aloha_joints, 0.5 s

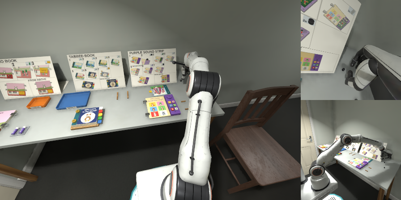R joints 23 42 65 -17 35 4, 832 -319 66, 10 -4 -99, 86 -49 11, 6, tips 25 47 155, 26 86 157, 9 61 105, -14 57 94, -30 56 85. Torso joints 370. Base. Camera 22 140 639, 70 -13 -70, -19 -98 0
[0.399, 0.740, 1.128, -0.296, 0.608, 0.065, 0.04, 0.025, 0.047, 0.155, 0.026, 0.086, 0.157, 0.009, 0.061, 0.105, -0.014, 0.057, 0.094, -0.030, 0.056, 0.085, 0.370, 0.000, 0.000, 0.000]

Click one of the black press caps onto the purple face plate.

[0.428, 0.934, 0.870, -0.177, 0.799, -0.252, 0.04, 0.025, 0.046, 0.154, 0.026, 0.086, 0.157, 0.009, 0.061, 0.106, -0.014, 0.057, 0.094, -0.030, 0.056, 0.084, 0.370, 0.000, 0.000, 0.000]
